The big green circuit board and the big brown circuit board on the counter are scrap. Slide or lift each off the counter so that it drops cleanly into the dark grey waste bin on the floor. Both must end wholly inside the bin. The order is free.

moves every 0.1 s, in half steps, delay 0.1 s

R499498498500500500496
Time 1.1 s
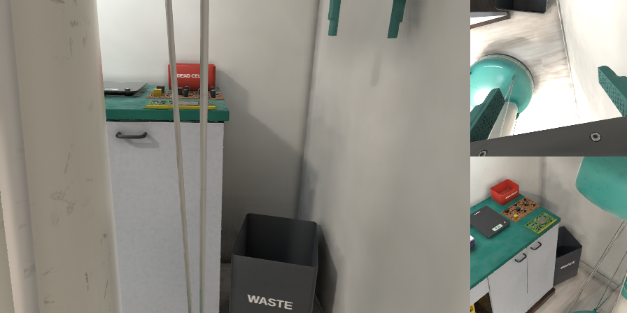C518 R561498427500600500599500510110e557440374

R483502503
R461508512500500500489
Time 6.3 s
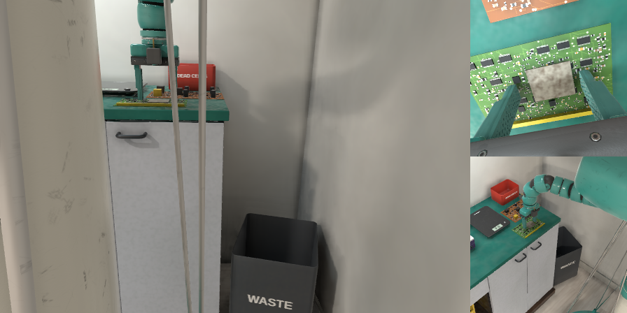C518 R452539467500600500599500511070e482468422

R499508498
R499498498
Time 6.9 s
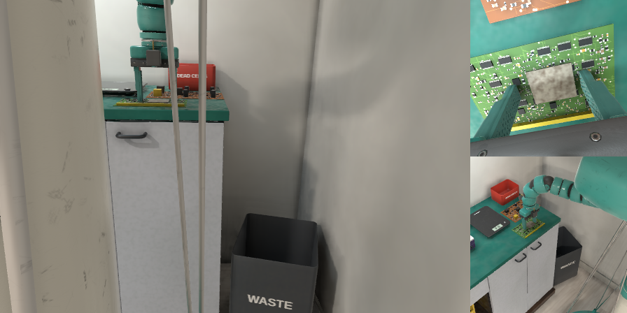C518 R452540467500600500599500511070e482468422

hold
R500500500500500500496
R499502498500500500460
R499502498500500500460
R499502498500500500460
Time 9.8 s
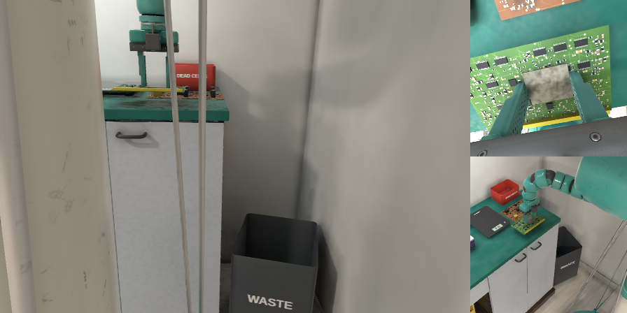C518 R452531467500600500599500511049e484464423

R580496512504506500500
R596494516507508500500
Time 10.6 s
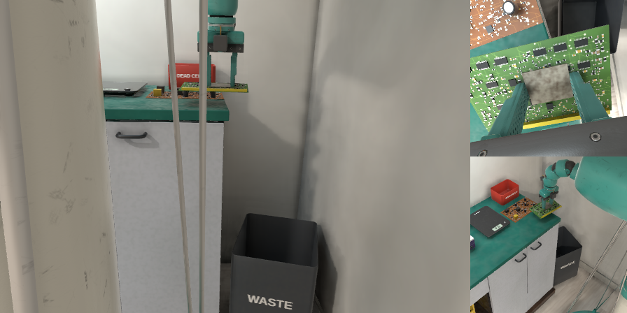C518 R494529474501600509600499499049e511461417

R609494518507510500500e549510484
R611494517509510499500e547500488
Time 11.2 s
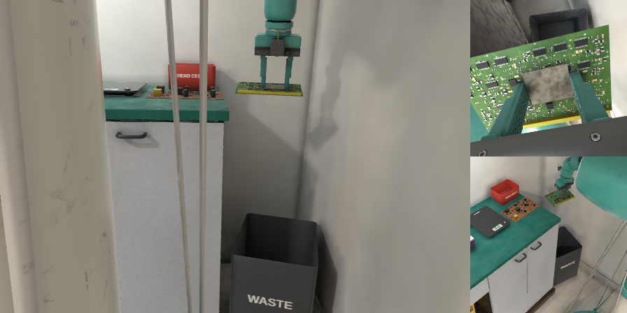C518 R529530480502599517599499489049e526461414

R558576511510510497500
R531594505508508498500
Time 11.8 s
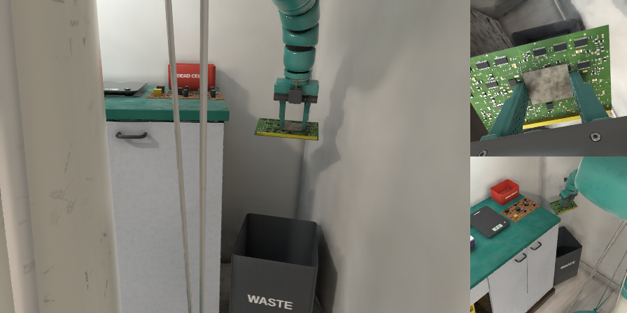C518 R541559483504597524598501480049e520472419

R495528499
R496508498
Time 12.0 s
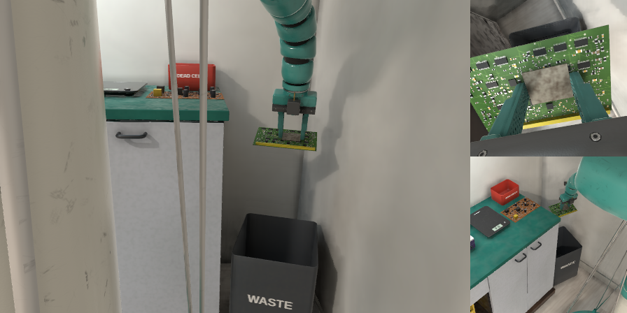C518 R541565483505597525598500479049e517474422

hold
hold
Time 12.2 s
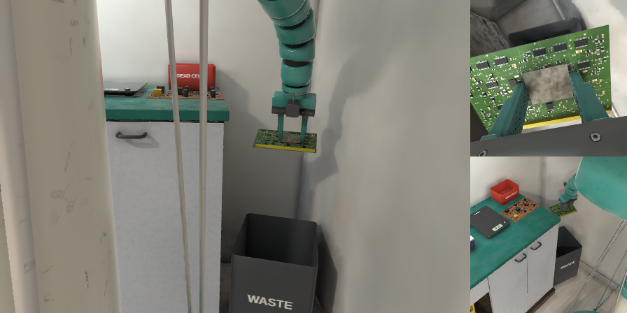C518 R541565483506597525598500479049e516474423

hold
R497502499
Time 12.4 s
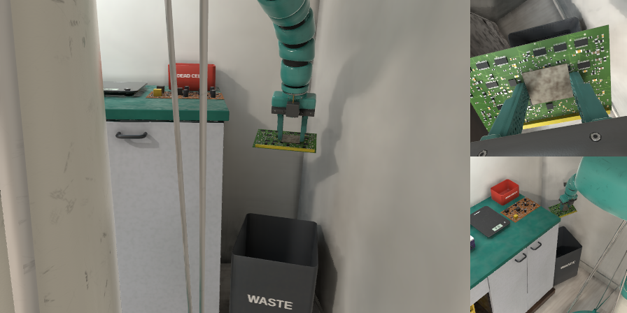C518 R541565483506597525598500479049e516474423

R497510499e498510504
R496518498e498522501
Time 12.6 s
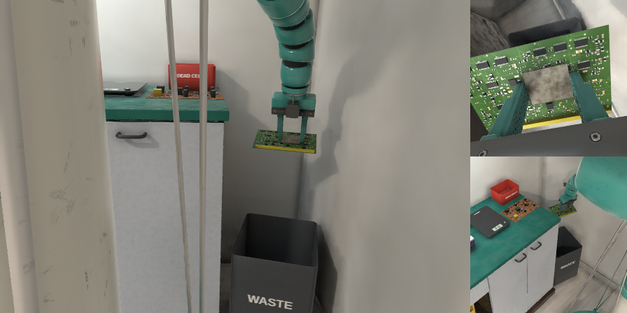C518 R541566483505597525598500479049e516474423

R498526497e499532498
R499534498e500538500
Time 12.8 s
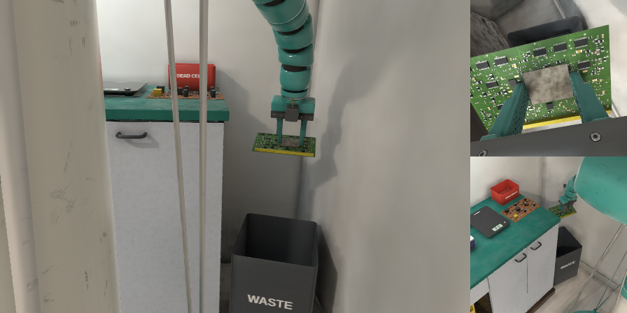C518 R540569483505597525598500479049e516477423

R500542500e501544502
R499550498e498544508
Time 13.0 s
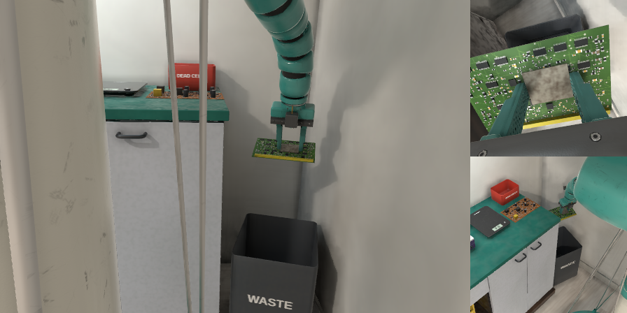C518 R540573483505597525598500479049e516481423

R499552498e496542512
R497548499e496542509
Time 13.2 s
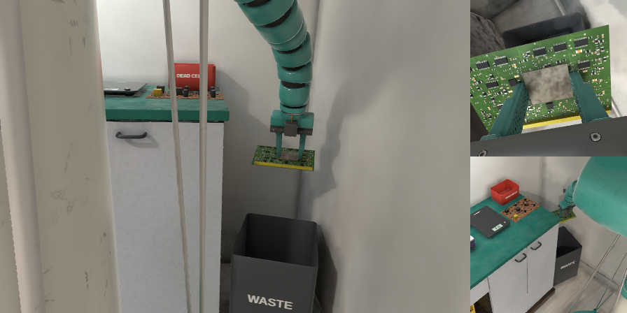C518 R541580482505597525598500479049e516486424

R497542499e499544503
R499540498e500542500
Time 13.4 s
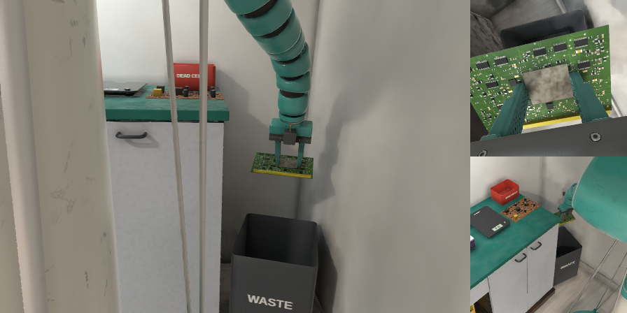C518 R540585483505597525598500479049e515491425

R501536497e502542499
R499536498e502542499
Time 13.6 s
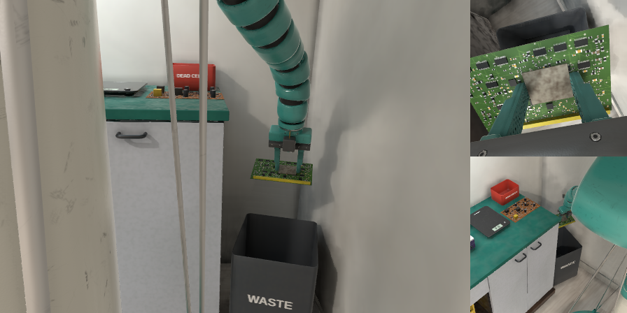C518 R540589483505597525598500479049e515495425

R499540498e499542503
R497542499e499542505
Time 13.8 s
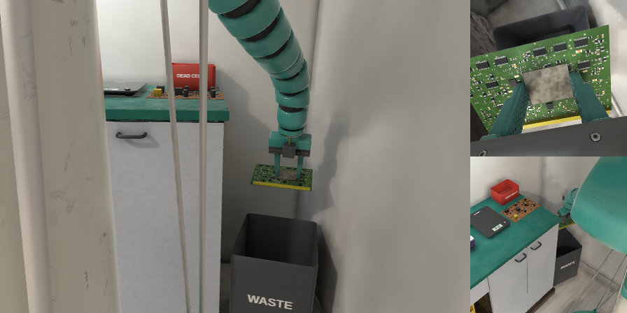C518 R540594482506597525598500479049e515500424

R499540498e500544500
R499540498e500544500
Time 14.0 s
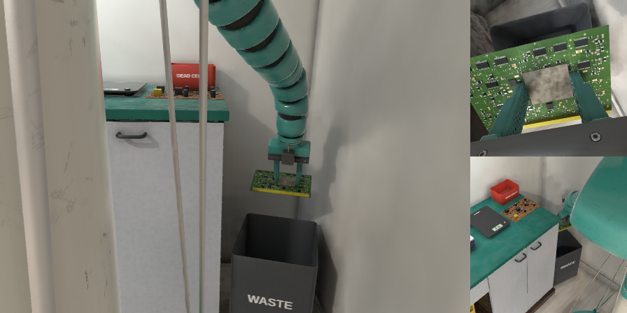C518 R540599483505597525598500479049e515505425

R499542498e500546500
R497542499e500546500
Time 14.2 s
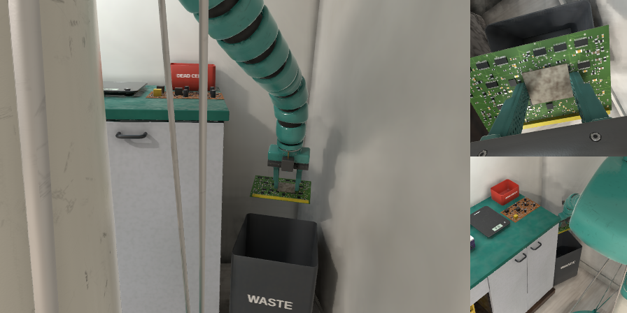C518 R540603483505597525598500479049e515510425

R499544498e499546503
R500542500e499544503
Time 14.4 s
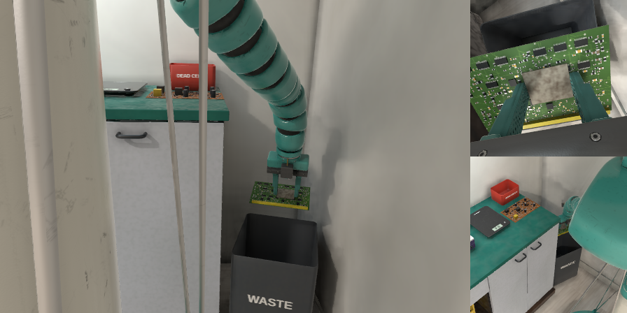C518 R540608482505597525598500479049e515515424

R500542500e501544502
R499542498e501544502
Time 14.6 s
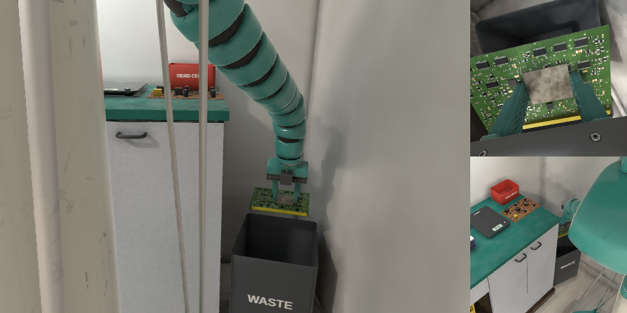C518 R540613483505597525598500479049e515519425

R499540498e500542500
R499540498e500542500
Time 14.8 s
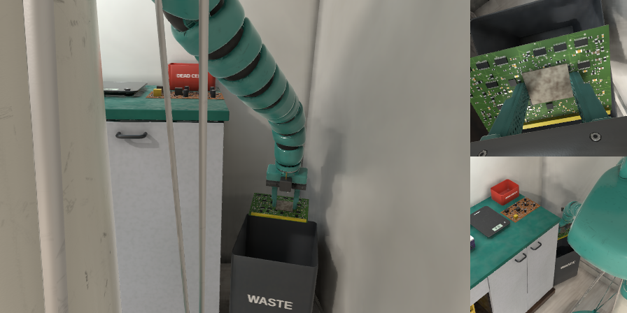C518 R540618483505597525598500479049e515524425

R499540498e498542501
R499538498e500542500
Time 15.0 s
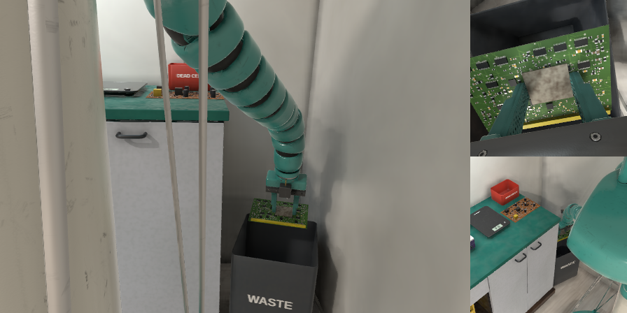C518 R540623483505597525598500479049e515529425

R499536498e501544497
R499532498e503546493
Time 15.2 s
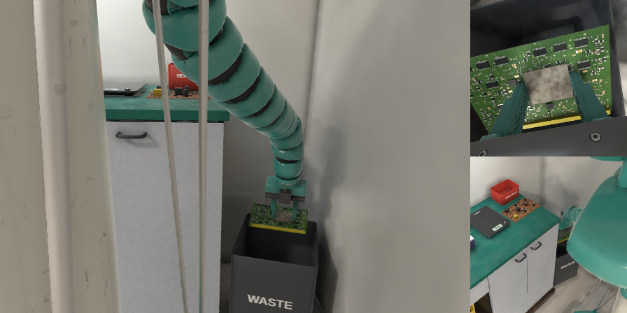C518 R540627483506597525598500479049e515534425

R497526499e503538493
R497516499e503524501
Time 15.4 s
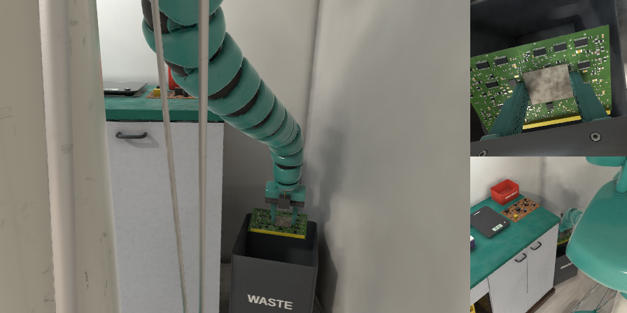C518 R540631483506597525598500479049e515539424

hold
R501500497
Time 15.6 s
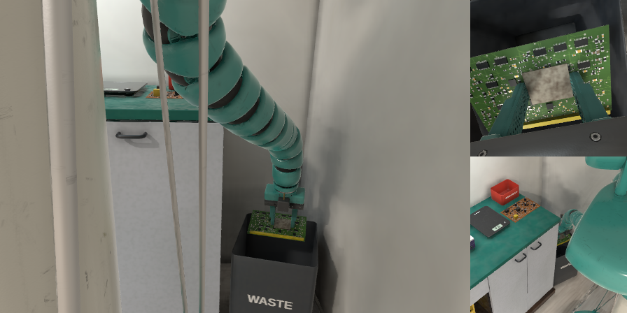C518 R540632483505597525598500479049e516541423

hold
hold
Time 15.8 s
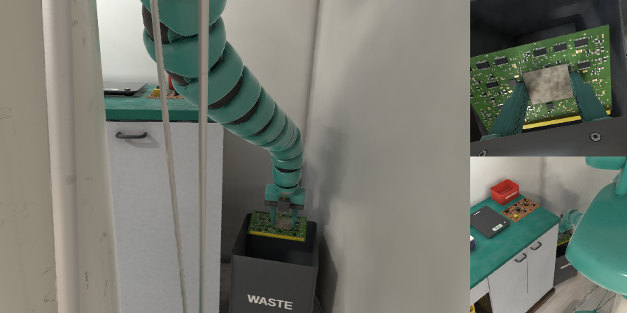C518 R540633483505597525598500479049e516542423

R499498498500500500522
hold
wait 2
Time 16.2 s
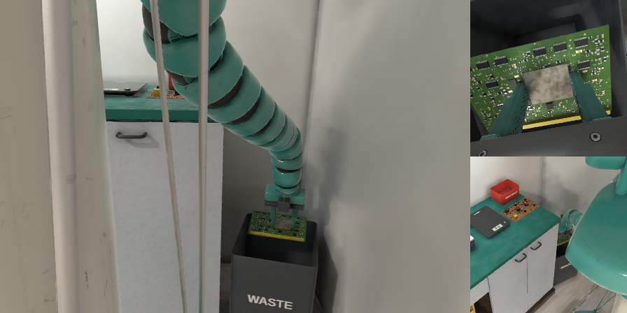C518 R540633483505597525598500479049e516541423

hold
hold
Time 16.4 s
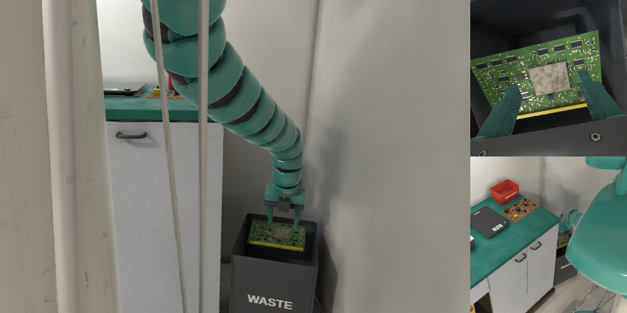C518 R540633483505597525598500479071e516541423

hold
R502482499502500499500
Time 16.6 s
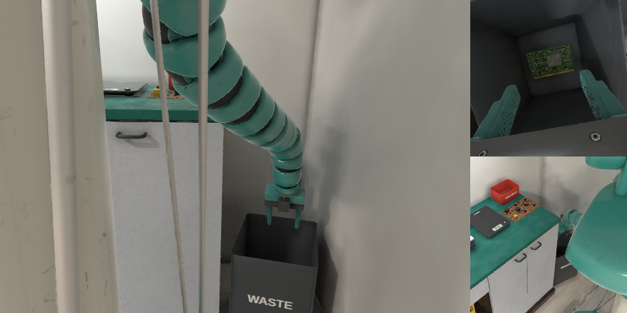C518 R540633483505597525598500479071e516541423

R503458501505500497494
R503432501508500498500
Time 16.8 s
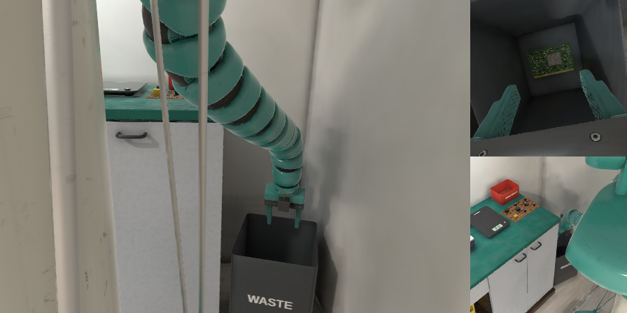C518 R540631483505597525598500479071e516542422

R498414501509500499500
R497404502510498497500
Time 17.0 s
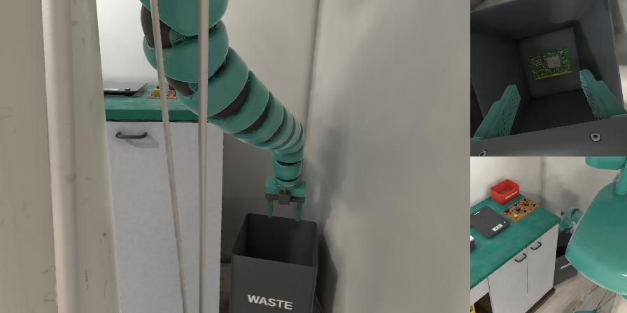C518 R541624483507596528598499479071e520541416

R498398501510498497496e549450461
R499394503511498498493e546444468
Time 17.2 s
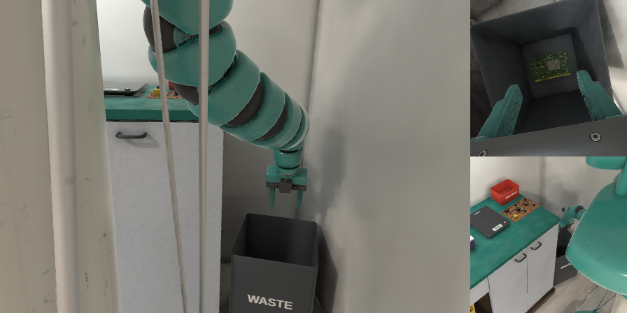C518 R541614483509595531598498479065e525538410

R497394502509496499500e540454473
R497398499509498499496e530474477
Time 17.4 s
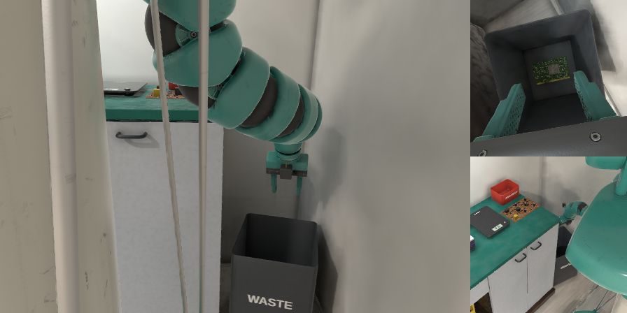C518 R541603483510593535598497479058e530531406

R501394502509498499500e525484480
R504390502510498497496e521482488
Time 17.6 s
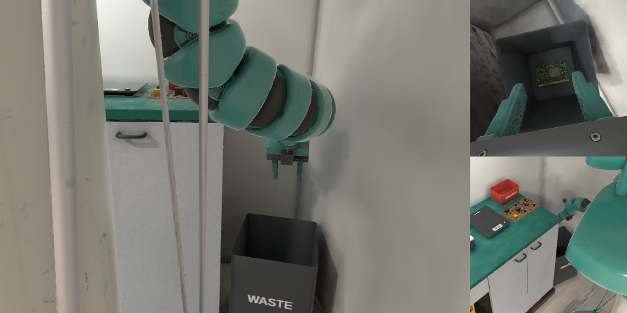C518 R540592483511592538598497480054e534528403

R503386505510498497500
R502390503511498498496
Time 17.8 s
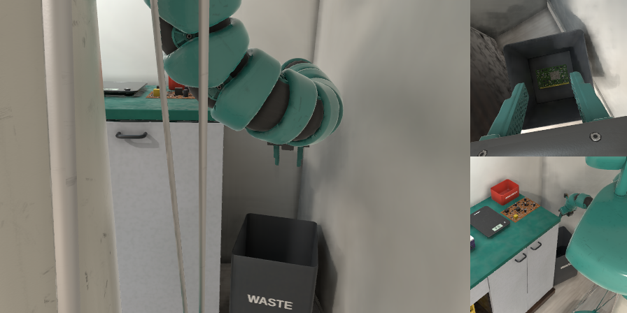C518 R540581484512590541598496481050e536526402

R502392503511498498500
R501390502510498497500
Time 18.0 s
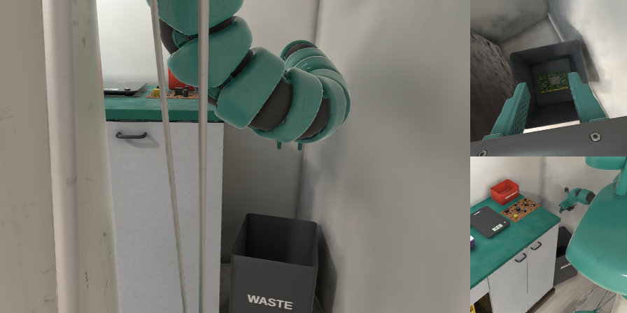C518 R540569484513589545598495481046e538521401

R500388504510498497500
R498390504510498497500
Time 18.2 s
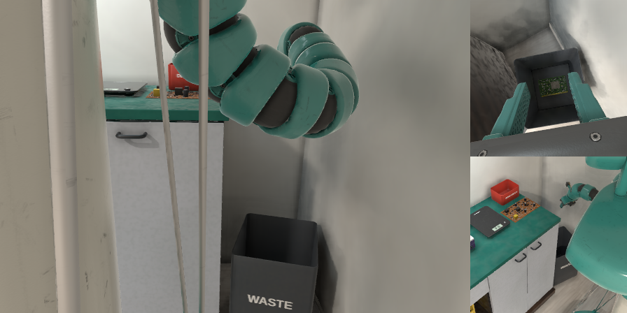C518 R541557484514587548598495481046e540516401

R489390505511498495500
R475396508510498497500e509446518
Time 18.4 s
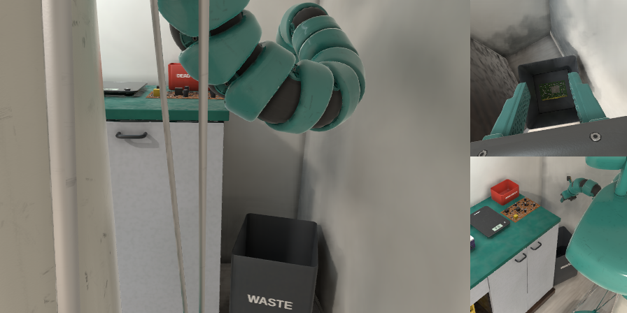C518 R541546485515585551598494482046e542511402

R450410514506494499500e499438526
R427432519503492501500e482446536
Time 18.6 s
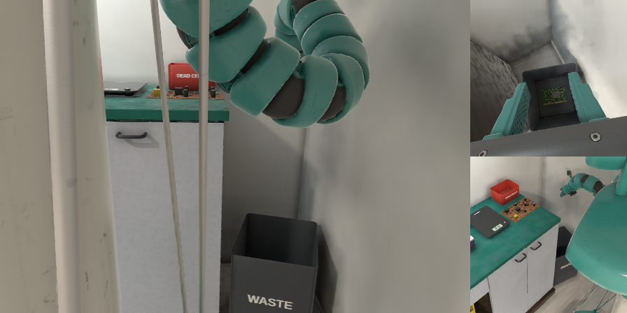C518 R538535485516582554598493482046e543506403

R407462521498490501500
R395484524495488503500e449486552
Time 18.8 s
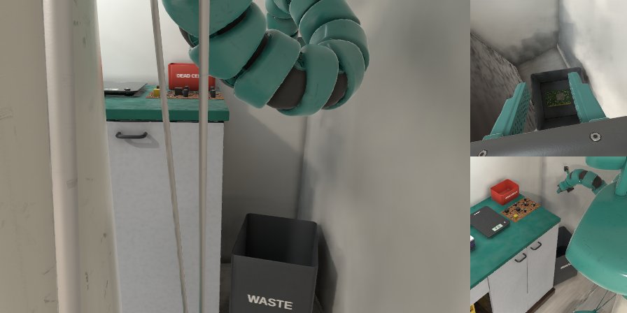C518 R531527487514582556599493485046e542499407

R391496524495488503500e443492549
R394504522495490503500e441492545
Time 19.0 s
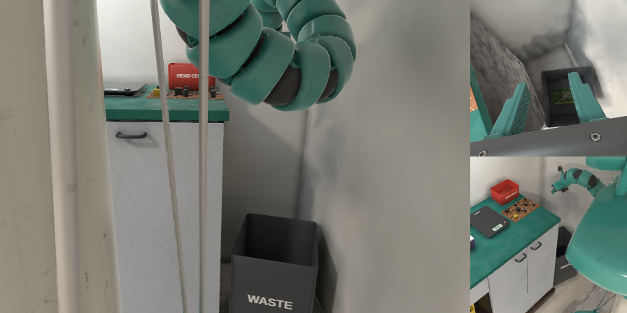C518 R520526490511583555599494489046e537498413

R394508522495490503500
R394506522495490503500
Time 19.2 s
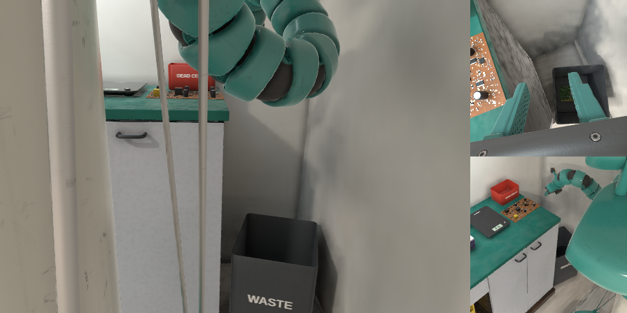C518 R509526493508584553600495493046e530497418

R393506520497490502500
R393506520497490502500
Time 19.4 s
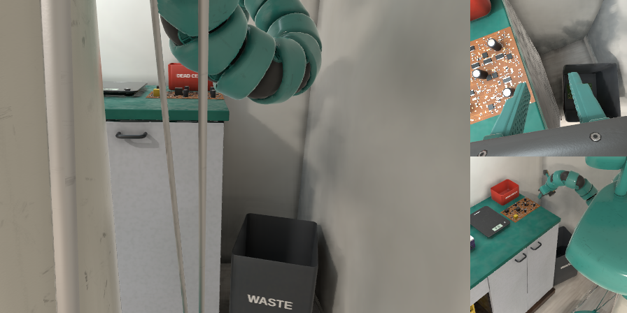C518 R498527495505585552600496497046e523497423

R394506522497490502500
R394506522495490503500e423498535
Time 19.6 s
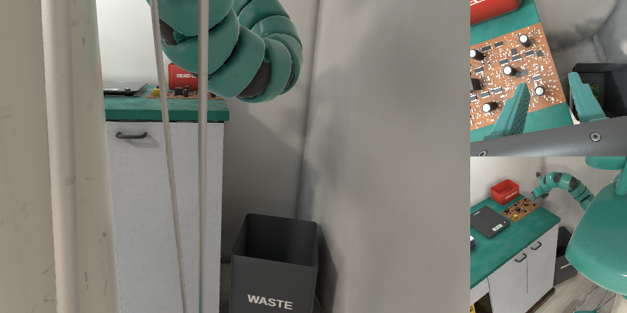C518 R486528498502586551600497501046e514498428

R396506521495490503500
R408504518497490502500
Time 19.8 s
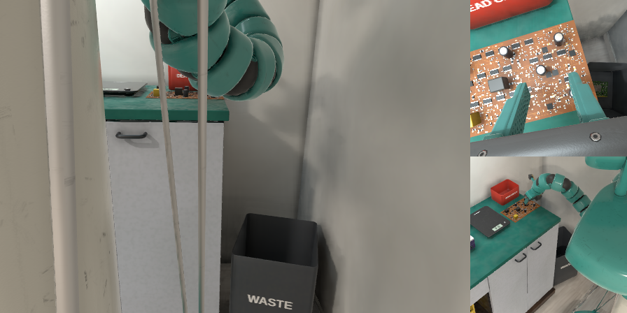C518 R475530501499587549600498505046e506498432

R427502514498492501500
R451500508
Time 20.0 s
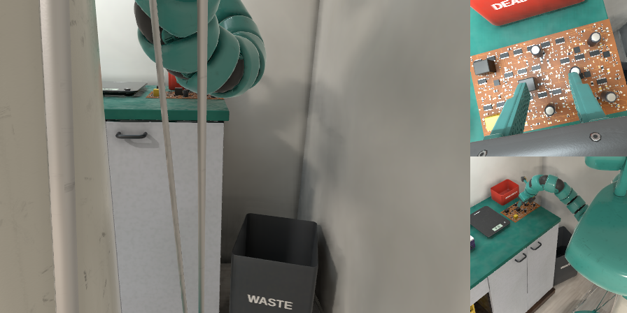C518 R465531503497588547600499508046e497499435

R479498504
hold
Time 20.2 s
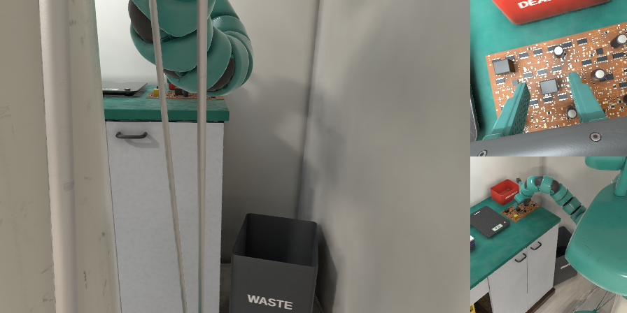C518 R459531504496589546600500510046e492499436

hold
hold
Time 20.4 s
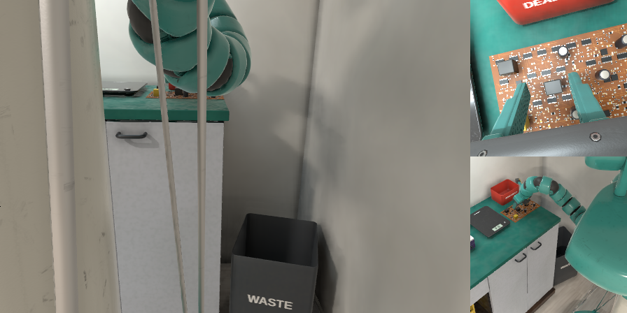C518 R459531504496588547600500510046e491499437

R497498499
hold
R499510498500498500500
